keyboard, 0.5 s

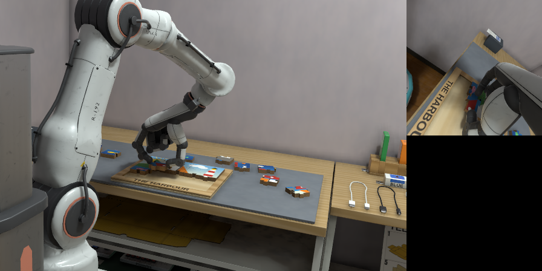R -92 392 1206, 0 100 1, -95 -1 33, 23, tips 24 37 155, 24 98 156, 9 64 89, -14 60 80, -31 60 72. Base. Camera 434, 2 24 97, 100 -8 0

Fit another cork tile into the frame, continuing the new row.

> a5 f3 s1 k1 q2 x15
